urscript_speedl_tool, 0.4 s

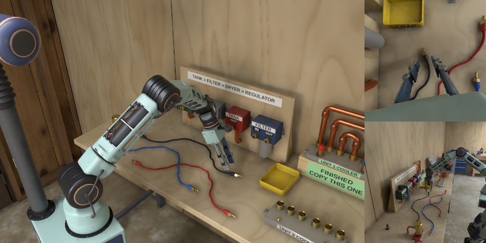R 154 927 1172, 37 91 -18, -44 0 -90, 42. Base. Camera 992, -2 52 85, 100 4 0

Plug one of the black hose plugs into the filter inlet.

speedl(in_tool([0.000, -0.001, 0.007, 0.00, 0.00, 0.00]), a=5)
rq_move(178)
set_base([0.000, 0.000, 0.000])
